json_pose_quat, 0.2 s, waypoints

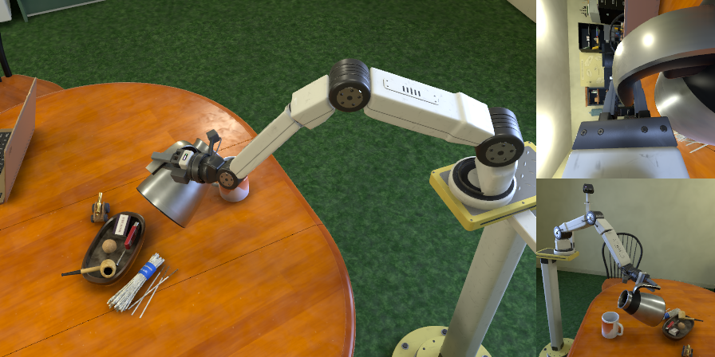R 733 -351 249, 73 -67 -12, -24 -9 -97, 19. Camera 808 673 1220, -21 -65 -73, -94 35 -4
{"arm": {"position": [0.733, -0.351, 0.249], "rotation": [0.195, -0.377, 0.647, -0.633], "gripper": 0.019}}

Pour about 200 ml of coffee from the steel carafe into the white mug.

{"arm": {"position": [0.734, -0.364, 0.247], "rotation": [0.194, -0.362, 0.649, -0.641], "gripper": 0.000}}
